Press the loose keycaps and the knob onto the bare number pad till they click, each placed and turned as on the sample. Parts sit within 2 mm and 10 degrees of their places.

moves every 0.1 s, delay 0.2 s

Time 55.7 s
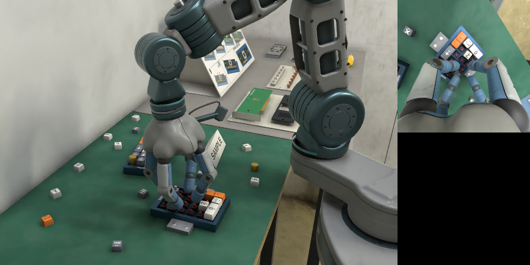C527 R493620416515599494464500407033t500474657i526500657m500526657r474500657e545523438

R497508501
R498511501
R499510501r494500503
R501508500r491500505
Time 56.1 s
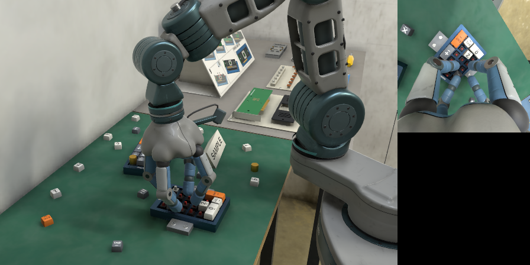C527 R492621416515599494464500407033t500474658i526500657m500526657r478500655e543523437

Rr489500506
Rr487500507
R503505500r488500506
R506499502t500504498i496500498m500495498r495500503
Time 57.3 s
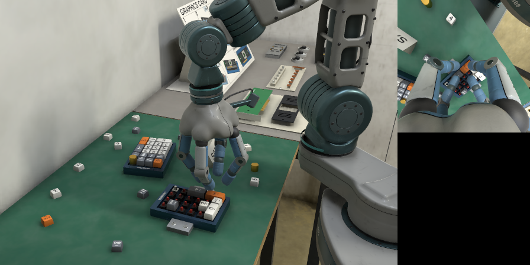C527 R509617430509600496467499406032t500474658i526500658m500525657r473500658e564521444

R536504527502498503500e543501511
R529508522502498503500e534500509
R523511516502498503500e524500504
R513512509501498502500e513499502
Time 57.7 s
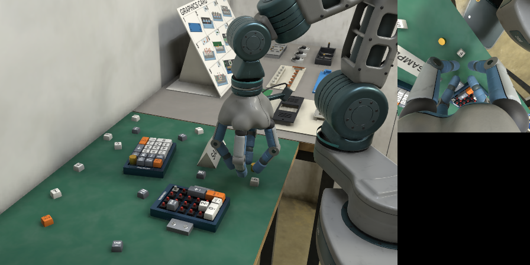C527 R525619442503600499471500404032t500474658i526500658m500525657r474500657e586522450

R506511505
R503506503500500501500
R500502500
hold
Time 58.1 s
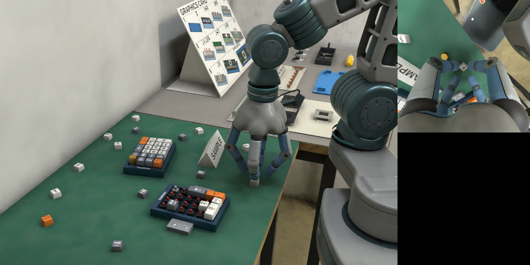C527 R531623446500600500473500404032t500474658i526500658m500525657r474500657e592522451

hold
R499510500i499500500
R499519500t500504499i494500498m500496499r504500499
R500517500t500505500i495500500m500496500r504500500
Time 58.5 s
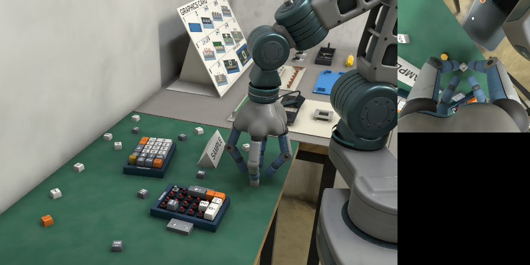C527 R530624446499600500473500404032t500474658i526500658m500525657r474500657e593522451

R500508500t500505500i495500500r510500500
Rt500504501i497500501m500497501r503500501
Rt500505500i496500500m500496500r504500500
R500500500t500505500i495500500m500496500r503500500
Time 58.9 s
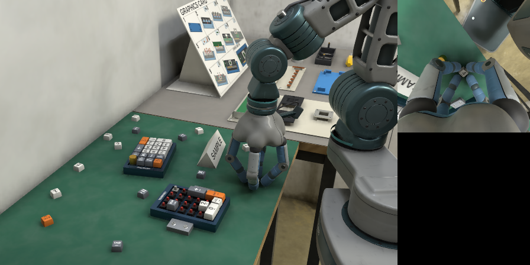C527 R530630446500600500473500404023t500479657i521500657m500521657r480500657e588521450

R500501500t500501500i499500500m500499500r501500500
Rt500504498i494500498m500495498r506500498
Rt500506497i490500496m500490496r510500496
Rt500508496i488500494m500488494r513500494
hold
R500499500m500490495
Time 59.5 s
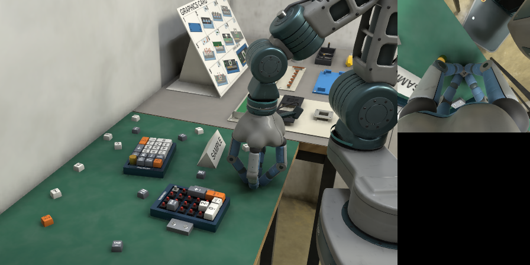C527 R530630446500600500473500404012t500485657i515500657m500516656r484500657e588521450

R500496500500503500500
R499491499500507500500
R497487498500515500500
R495484496500525500500
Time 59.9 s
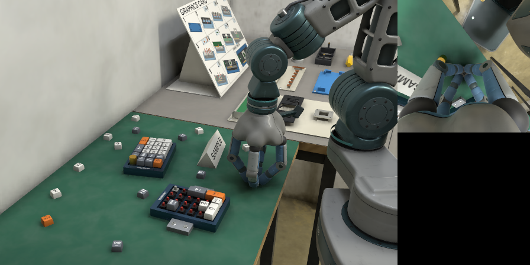C527 R530629446500600500470500405011t500485656i515500657m500516656r485500657e589521451

R492481493500534499500
R489481489500540499500
R485485486500543500500
R483490484500543500500
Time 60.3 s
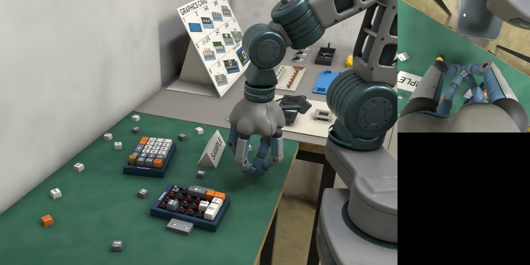C527 R528621444500600500434500425011t500485656i515500657m500516656r485500657e591522451

R482495483500543500500
R481498483499544500500
R481499483499544500500e479499493
R481500483500544500500e481502490
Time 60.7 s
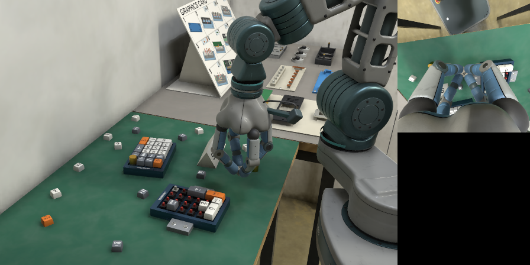C527 R521617438500600501404500472011t500485656i515500657m500516656r485500657e585522451

R480501481500543500500e481503490
R482500482500543501500e481502491
R482499483500543501500e476496498
R480500482500543500500e475498498
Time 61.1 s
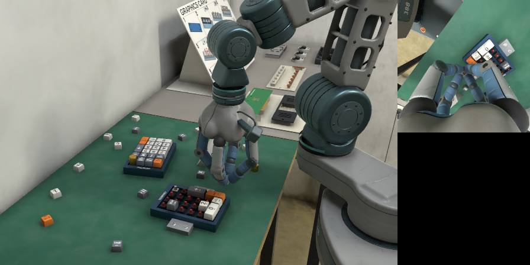C527 R513617430500600500407500536011t500485656i515500657m500516656r485500657e576522447

R483501483499544500500e478502494
R481501481499544501500
R483503483500543501500
R484504486500543501500
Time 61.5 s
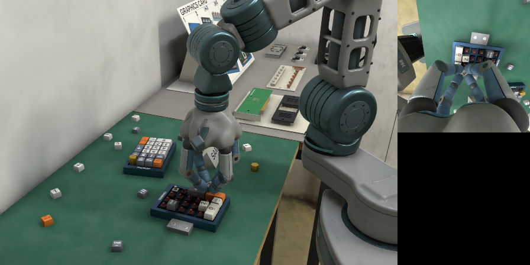C527 R504617421500600500455500590011t500485656i515500657m500516656r485500657e566522445

R486505488500540500500
R490506491500535500500
R494506494500526501500
R497505497500517501500e497505501
